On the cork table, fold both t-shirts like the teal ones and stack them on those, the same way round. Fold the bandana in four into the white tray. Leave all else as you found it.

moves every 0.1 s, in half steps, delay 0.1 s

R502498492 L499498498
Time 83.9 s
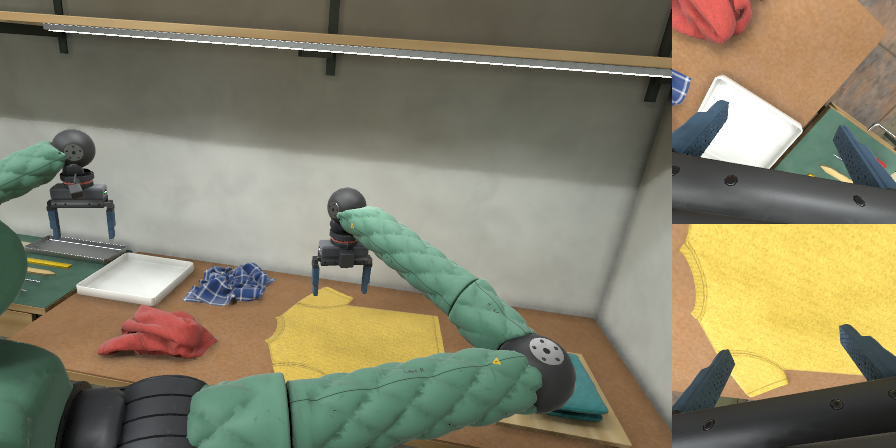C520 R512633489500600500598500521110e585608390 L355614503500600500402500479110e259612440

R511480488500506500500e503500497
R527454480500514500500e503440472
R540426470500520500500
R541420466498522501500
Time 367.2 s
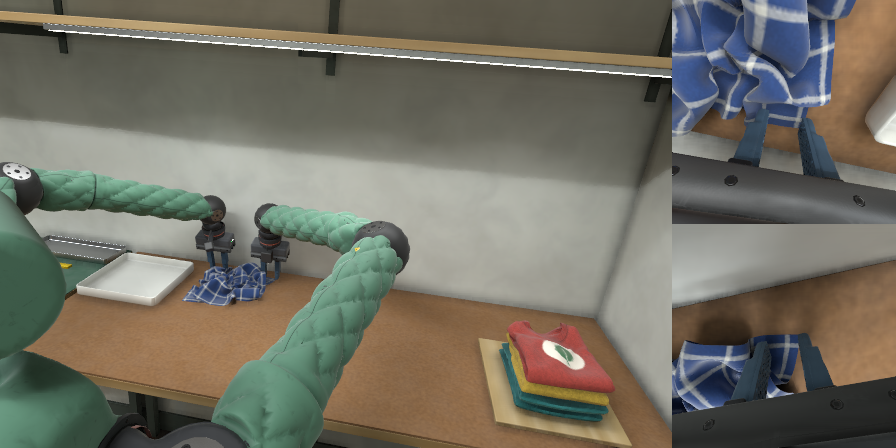C520 R461667569501598521599502485030e529587453 L418666576505598520401502516032e332576474

hold
hold
R499498498
R498498500 L497496497
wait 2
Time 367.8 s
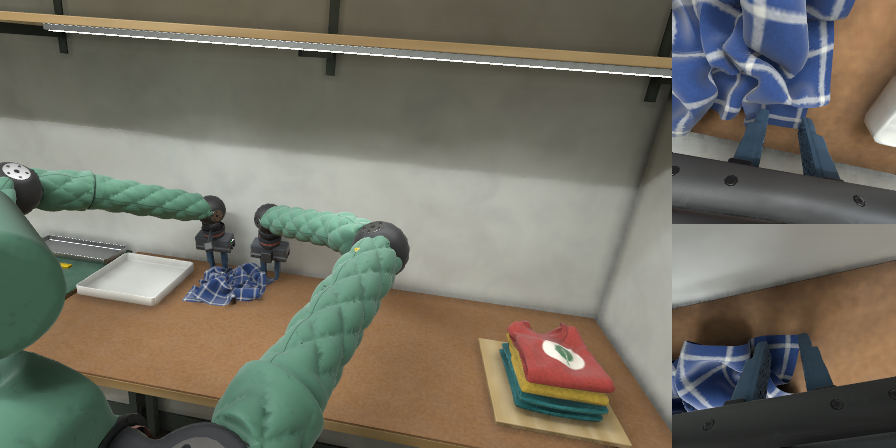C520 R460667569501598521599502485030e529587453 L418666576505598520401502516032e332576474

hold
R499500498 L500500498
R499504498498500500500 L500504498498500500500
R499506498 L499508498
R500504498 L498506500
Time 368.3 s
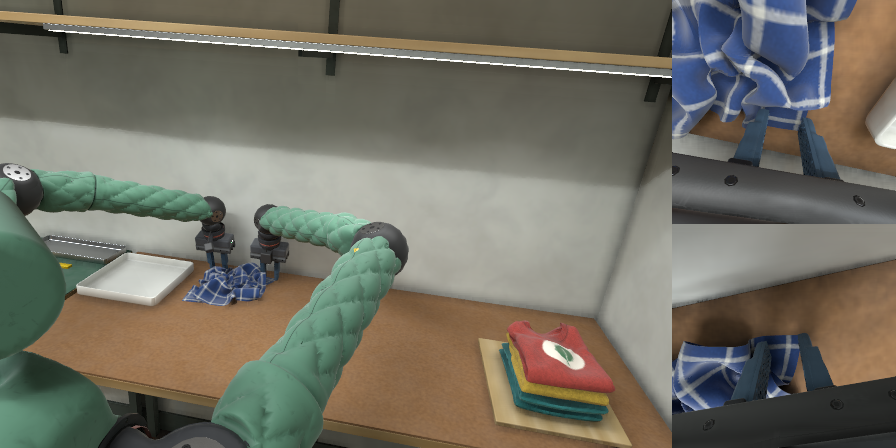C520 R460668569501598520599502485030e529587453 L418667576505598519401502516032e332576475

R500500498 L498502500
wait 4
L500500498
hold
hold
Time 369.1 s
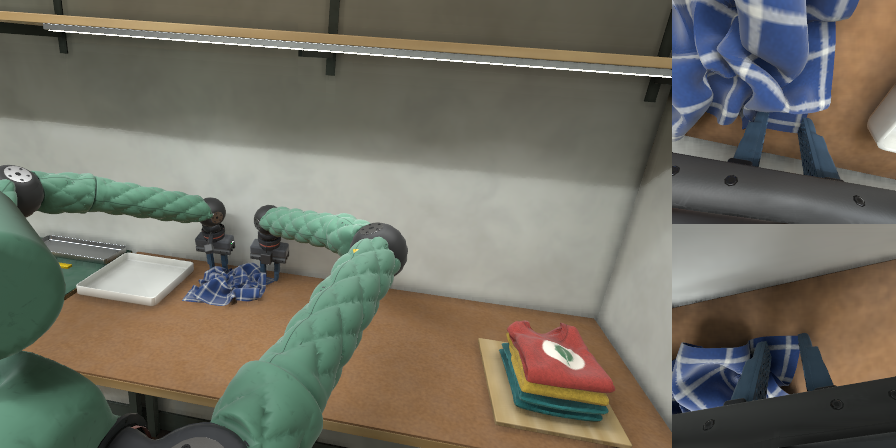C520 R460668569501598520599502485030e528588453 L418668576505598519401502516032e332577475

R499500498500500500490 L500500498498500500490
hold
R498500500 L500500498500500500500
hold
L502500499
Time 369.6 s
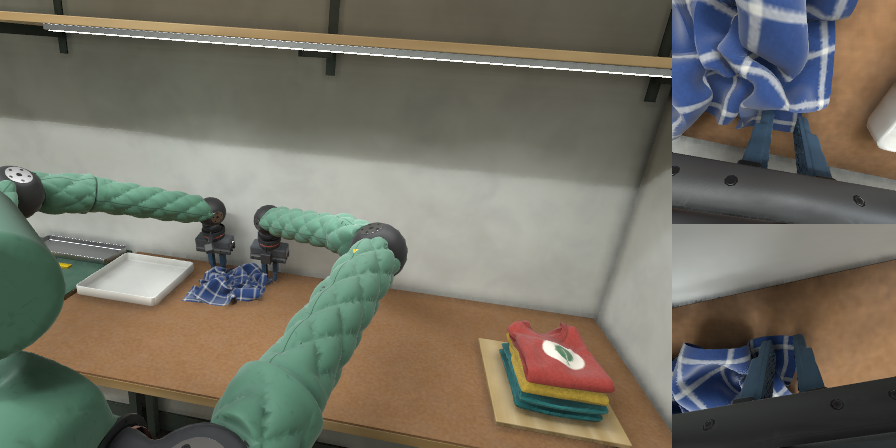C520 R460668569501598520599502485020e528588453 L418668576504598518401502515022e333578475

hold
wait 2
R499500498500500500490 L501500496500500500490
R497500497500500500490 L503500497
R496500499500500502496
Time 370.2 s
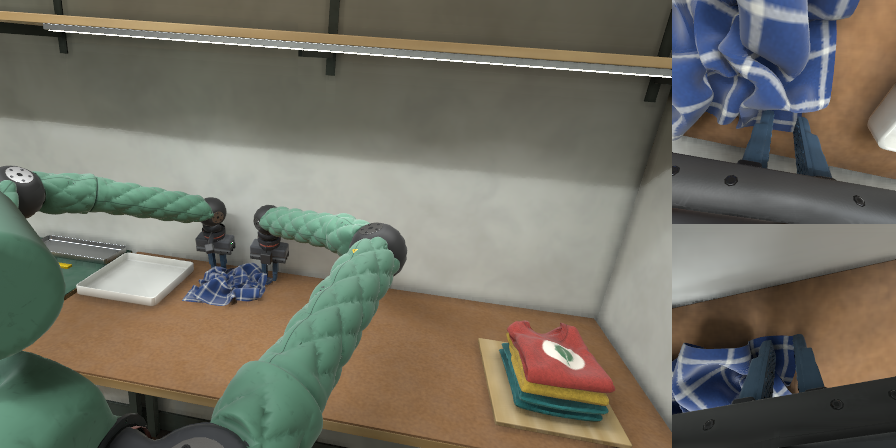C520 R460668569501598519599501485016e528588453 L418668576504598518401501515022e333578475

L503500497500500498500
R500500498500500500500
L500500498
hold
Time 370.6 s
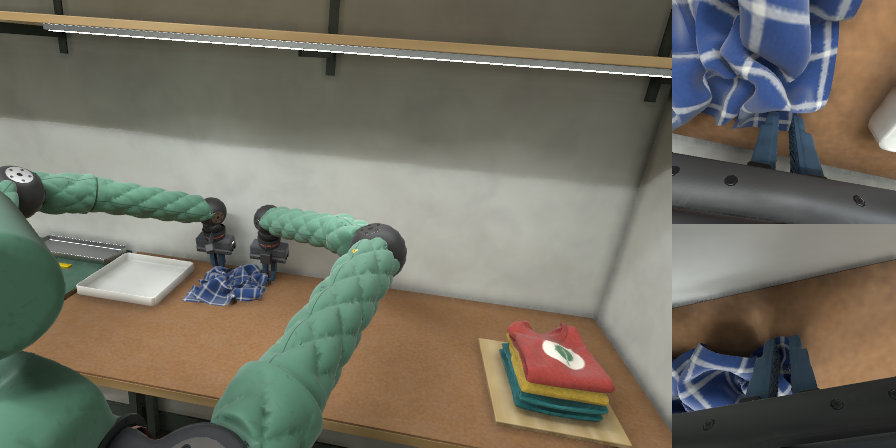C520 R460668569501598519599502485013e528588454 L418668576504598519401502515012e333578475

hold
R499500498500500500494 L500500498500500500494
R499500498500500500494e481508510 L500500498500500500494
R500498498500500500494e481510512 L500500498500500500494
R500500498500500500495
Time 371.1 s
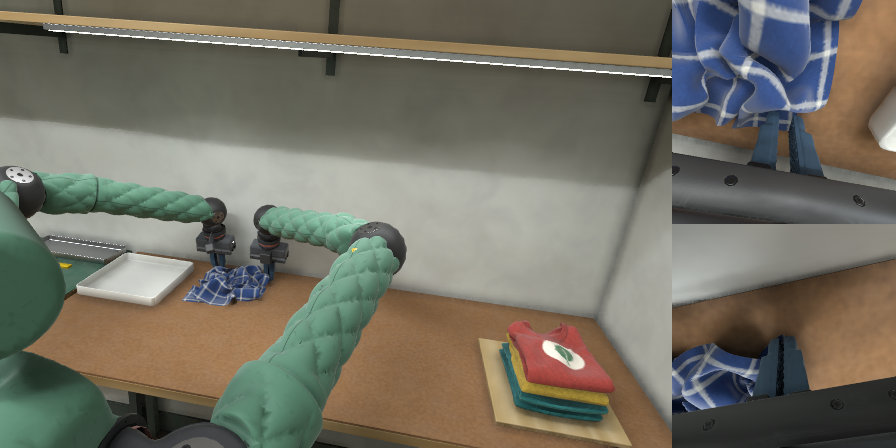C520 R460668569501598519599502485003e528588454 L418668577504598518401501515004e333578475

L501500496500500500495
hold
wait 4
L502490499502500500500
L502482500
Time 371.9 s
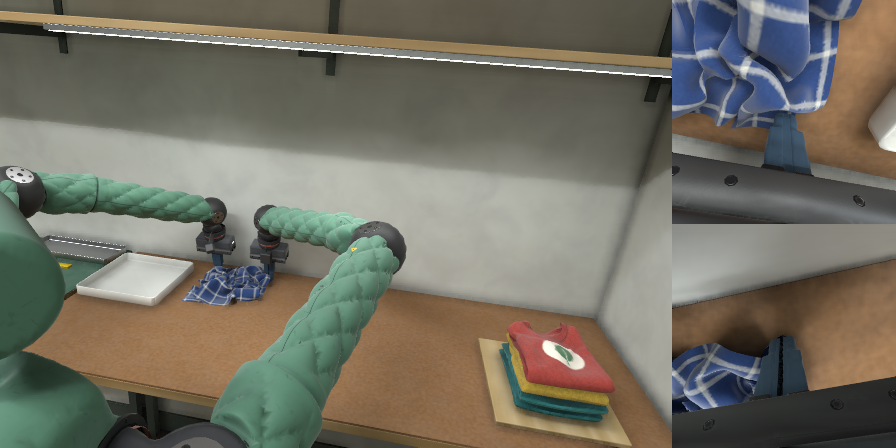C520 R460668569501598519599502485002e528587454 L418668576504598518401501515000e333578475

L502476500504500501500
L500476500e519504505
L500482500
hold
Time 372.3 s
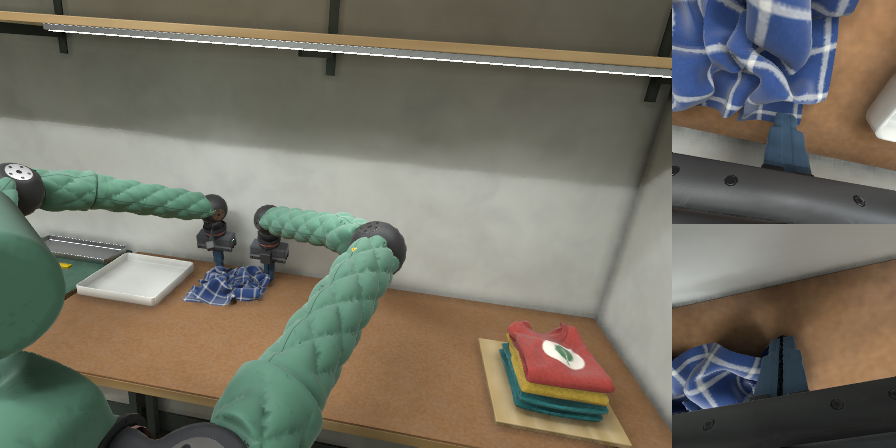C520 R460668569501598519599502485002e528587453 L418665577504598520401500515000e333575474

hold
L500494498500500500534
L500488498
hold
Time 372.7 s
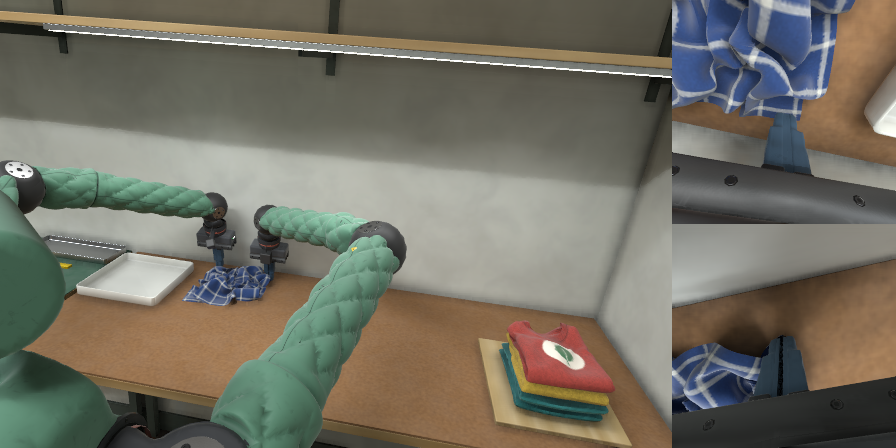C520 R460668569501598519599502485002e528587453 L418664577503598520401500515001e334575474

hold
hold
L501502496
L503506497498500501500
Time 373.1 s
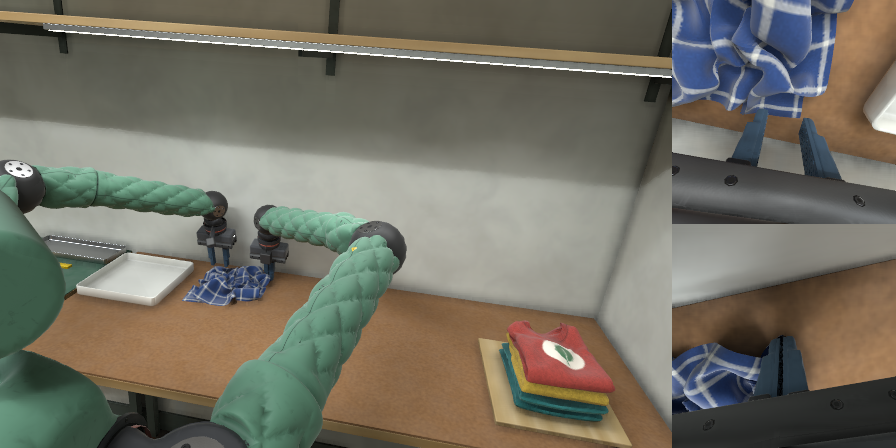C520 R460668569501598519599502485002e528587453 L419663577503598520401500515034e334574474

L503510497496500501500
L503510497494500501497
L501510496496500501497
L503508497496500501497
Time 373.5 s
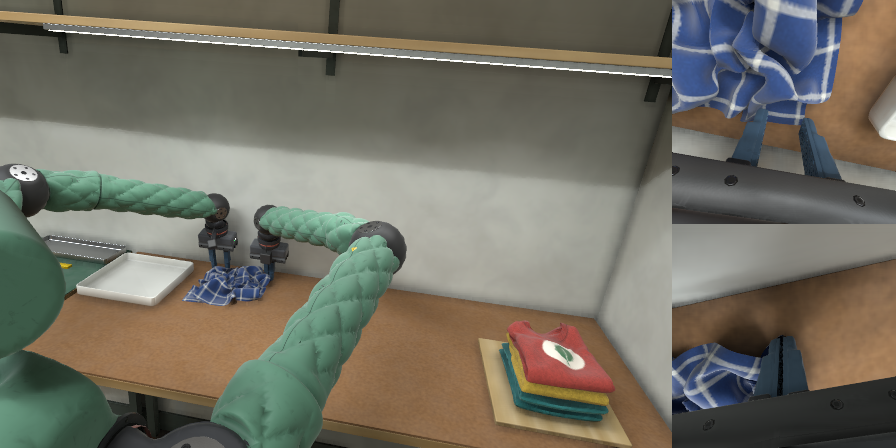C520 R460668569500598519599502485002e528587453 L419666577503599517401500515031e335577475

hold
hold
hold
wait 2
L499502498
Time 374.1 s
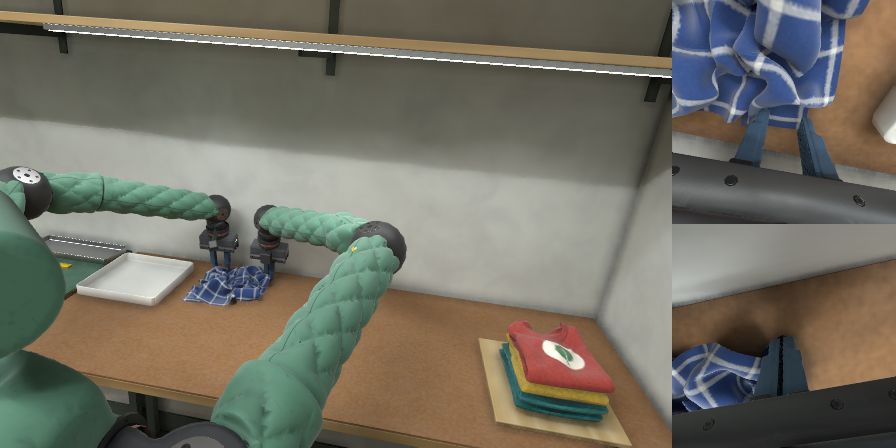C520 R460668569501598519599502485002e528587453 L420667577502599515401500515031e336578476

L499504498
L499506498
L499506498
hold
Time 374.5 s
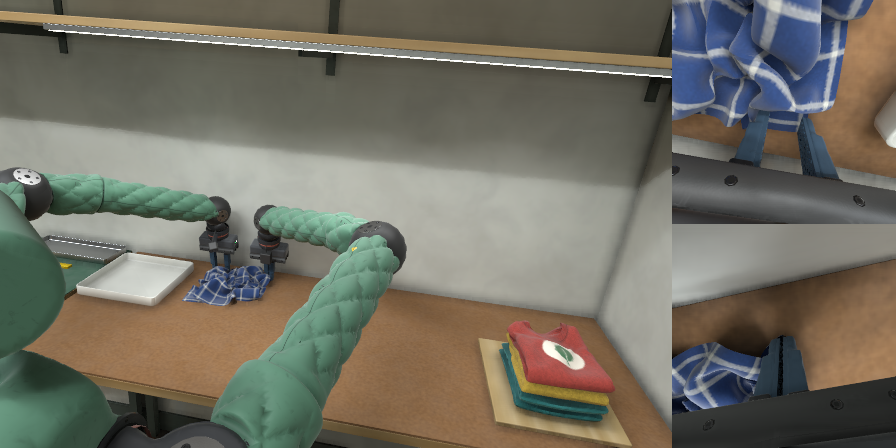C520 R460668569500598519599502485002e528587453 L420668577502599515401500515031e336579476

hold
L499500498500500500490
hold
hold
hold
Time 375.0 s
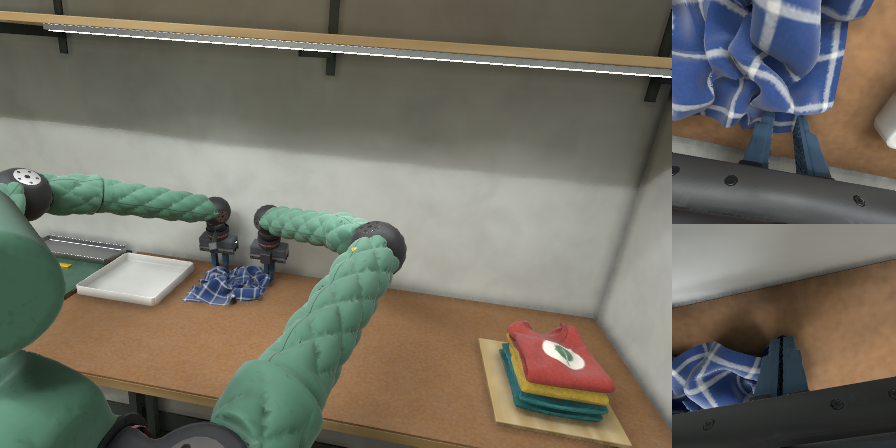C520 R460668569500598519599502485002e528587454 L419668577502599515401500515021e336579476

hold
hold
L500500498500500500490
L500500498500500500490
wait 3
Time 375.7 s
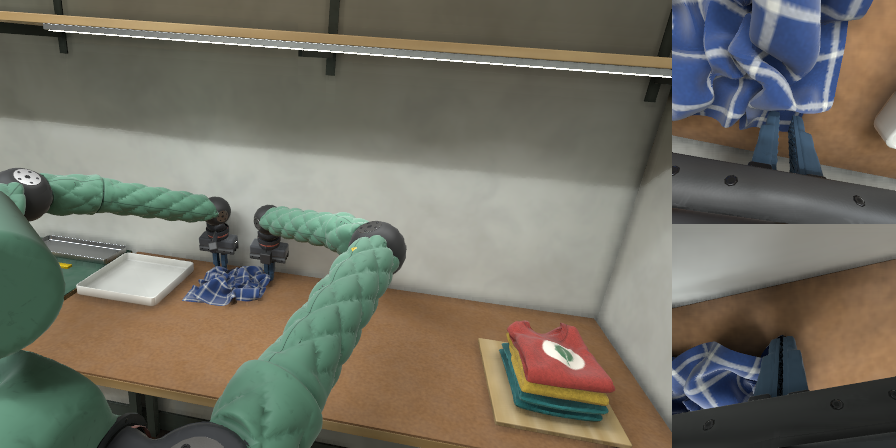C520 R460668569501598519599502485002e528587454 L419668577502599515401500515011e336579476

hold
L500500498500500500494
L500500498500500500494
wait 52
R501490496502500499500 L499492496502500499500
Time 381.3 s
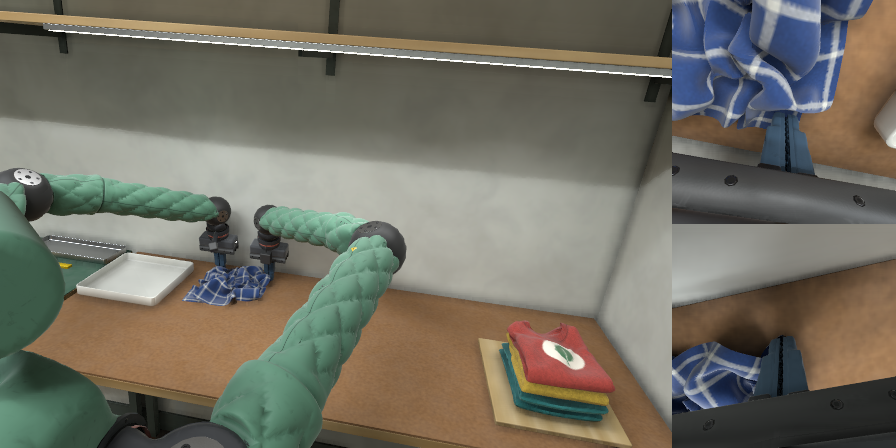C520 R460668569501598519599502485002e528587454 L419668577502599515401500515002e337579476

R502482492504500499500 L500482492505500497500
R502474490504500499500 L498474491507500496500e498498500
R500472490504500499500 L498470491507500496495
R500474490504500499500 L496472491507500497500
